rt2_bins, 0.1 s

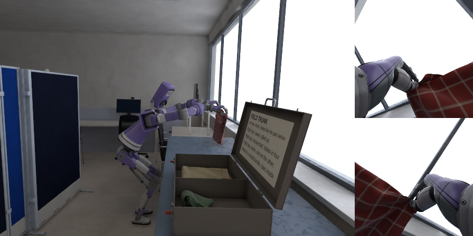R 785 -95 313, 69 -4 -73, 72 -6 69, 0, tips 16 42 122, 21 55 125, 4 54 124, -13 51 122. L 776 208 343, 69 17 -70, -68 -17 -71, 0, tips 16 -43 124, 22 -54 125, 4 -53 125, -13 -48 122. Base. Camera 307 -2294 543, 1 99 -12, 100 -1 3

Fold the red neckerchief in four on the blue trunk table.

0 130 127 137 127 123 130 253 128 128 128 128 128 128 128 128 128 128 128 128 128 127 137 131 123 126 255 128 128 128 128 128 128 128 128 128 128 128 128 128 128 128
